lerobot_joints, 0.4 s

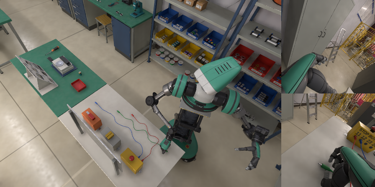R joints 20 41 -51 115 5 -76 80, 428 -131 14, 3 14 -99, 95 -33 -2, 15, tips 17 26 106, 17 68 108, 6 44 74, -10 40 66, -21 39 59. L joints 28 50 19 129 59 -84 93, 477 290 491, 57 -72 -41, -76 -65 9, 96, tips 15 12 123, 21 -106 124, 4 -106 125, -13 -107 122, -28 -104 102. Torso joints 318. Base. Camera 1002 -229 1566, -56 -18 -81, -36 93 5
{"right_j1.pos": 19.9, "right_j2.pos": 40.6, "right_j3.pos": -51.1, "right_j4.pos": 115.4, "right_j5.pos": 4.8, "right_j6.pos": -75.9, "right_j7.pos": 79.7, "right_grip.pos": 16, "right_thumb_x.pos": 17.5, "right_thumb_y.pos": 25.7, "right_thumb_z.pos": 106.0, "right_index_x.pos": 17.5, "right_index_y.pos": 67.9, "right_index_z.pos": 107.7, "right_middle_x.pos": 6.5, "right_middle_y.pos": 43.6, "right_middle_z.pos": 74.3, "right_ring_x.pos": -9.6, "right_ring_y.pos": 40.1, "right_ring_z.pos": 65.9, "right_little_x.pos": -21.3, "right_little_y.pos": 39.3, "right_little_z.pos": 59.4, "left_j1.pos": 28.4, "left_j2.pos": 49.9, "left_j3.pos": 18.8, "left_j4.pos": 129.4, "left_j5.pos": 58.9, "left_j6.pos": -83.8, "left_j7.pos": 92.9, "left_grip.pos": 100, "left_thumb_x.pos": 15.0, "left_thumb_y.pos": 12.0, "left_thumb_z.pos": 123.1, "left_index_x.pos": 21.1, "left_index_y.pos": -105.6, "left_index_z.pos": 124.2, "left_middle_x.pos": 4.0, "left_middle_y.pos": -106.2, "left_middle_z.pos": 125.3, "left_ring_x.pos": -12.6, "left_ring_y.pos": -106.9, "left_ring_z.pos": 121.5, "left_little_x.pos": -28.1, "left_little_y.pos": -104.4, "left_little_z.pos": 102.2, "t1.pos": 317.6, "forward.pos": 0.0, "left.pos": 0.0, "turn_left.pos": 0.0}

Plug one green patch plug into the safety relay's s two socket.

{"right_j1.pos": 19.5, "right_j2.pos": 40.2, "right_j3.pos": -51.4, "right_j4.pos": 113.9, "right_j5.pos": 4.0, "right_j6.pos": -74.5, "right_j7.pos": 79.9, "right_grip.pos": 15, "right_thumb_x.pos": 17.4, "right_thumb_y.pos": 25.7, "right_thumb_z.pos": 106.0, "right_index_x.pos": 17.5, "right_index_y.pos": 67.9, "right_index_z.pos": 107.7, "right_middle_x.pos": 6.5, "right_middle_y.pos": 43.7, "right_middle_z.pos": 73.7, "right_ring_x.pos": -9.7, "right_ring_y.pos": 40.1, "right_ring_z.pos": 66.0, "right_little_x.pos": -20.8, "right_little_y.pos": 38.9, "right_little_z.pos": 59.7, "left_j1.pos": 28.4, "left_j2.pos": 50.0, "left_j3.pos": 18.8, "left_j4.pos": 129.3, "left_j5.pos": 58.9, "left_j6.pos": -83.8, "left_j7.pos": 92.9, "left_grip.pos": 100, "left_thumb_x.pos": 15.0, "left_thumb_y.pos": 12.0, "left_thumb_z.pos": 123.1, "left_index_x.pos": 21.1, "left_index_y.pos": -105.6, "left_index_z.pos": 124.2, "left_middle_x.pos": 4.0, "left_middle_y.pos": -106.2, "left_middle_z.pos": 125.3, "left_ring_x.pos": -12.6, "left_ring_y.pos": -106.9, "left_ring_z.pos": 121.5, "left_little_x.pos": -28.1, "left_little_y.pos": -104.4, "left_little_z.pos": 102.2, "t1.pos": 317.6, "forward.pos": 0.1, "left.pos": 0.0, "turn_left.pos": 0.0}
